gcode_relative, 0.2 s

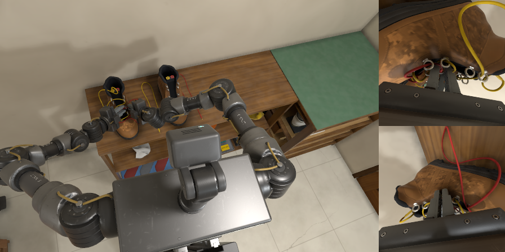R 598 118 112, 67 46 -57, -61 -9 -79, 4. L 594 159 110, 66 -60 -44, 61 8 79, 12. Base. Camera -26 91 1196, 39 -19 -90, -24 -97 10

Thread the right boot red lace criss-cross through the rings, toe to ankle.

T1 G91 G1 X1.6 Y-7.7 Z1.2 A-1.4 B-0.5 C0.8 S0.0
T2 G91 G1 X-0.3 Y0.7 Z1.0
